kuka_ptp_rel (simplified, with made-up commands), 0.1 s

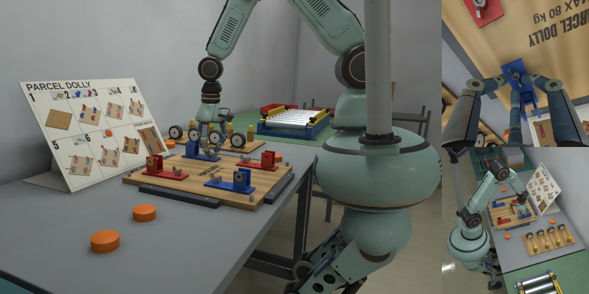R joints -17 28 119 -5 25 -16, 385 122 854, 0 0 -100, 80 61 0, 26, tips 0 -21 147, 18 11 147, -18 10 147. Torso joints 273. Base. Camera -85 1037 1114, 41 -88 -24, -90 -43 2

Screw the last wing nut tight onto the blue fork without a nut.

PTP_REL {A1 0.11, A2 0.28, A3 0.11, A4 -0.07, A5 -0.37, A6 6.60}
GRIP(26.3)
